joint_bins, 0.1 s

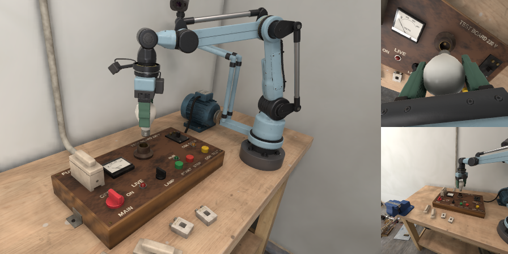R joints 33 19 101 0 90 -164, 357 -234 1065, 0 1 -100, -76 -66 -1, 60. Camera 784 238 1340, -73 -54 -42, -62 78 9

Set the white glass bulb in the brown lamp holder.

128 129 128 127 128 126 157
